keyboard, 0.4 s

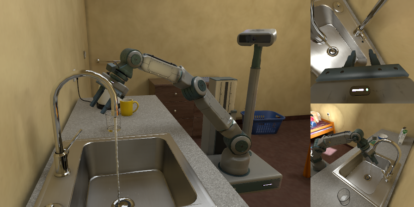R -210 247 784, -54 79 -30, -83 -45 33, 40. Camera 1366, 0 28 96, 100 -1 0

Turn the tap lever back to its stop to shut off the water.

> a25 f25 s14 i13 q18 j9
